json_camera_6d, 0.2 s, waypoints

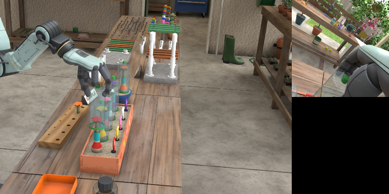R -170 -20 1420, 18 94 29, 92 -6 -38, 51, tips 19 20 149, 30 90 150, 8 90 150, -13 51 68. Base. Camera 817, 5 -93 -37
{"arm": {"position": [-0.170, -0.020, 1.420], "rotation": [0.344, -0.338, 0.876, 0.922, -0.057, -0.384], "gripper": 0.051, "thumb": [0.019, 0.020, 0.149], "index": [0.030, 0.090, 0.150], "middle": [0.008, 0.090, 0.150], "ring": [-0.013, 0.051, 0.068]}, "base": [0.000, 0.000, 0.000]}

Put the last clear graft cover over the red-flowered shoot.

{"arm": {"position": [-0.172, 0.015, 1.434], "rotation": [0.344, -0.337, 0.876, 0.921, -0.060, -0.385], "gripper": 0.036, "thumb": [0.020, 0.033, 0.147], "index": [0.030, 0.084, 0.150], "middle": [0.008, 0.085, 0.149], "ring": [-0.013, 0.050, 0.068]}, "base": [0.000, 0.000, 0.000]}
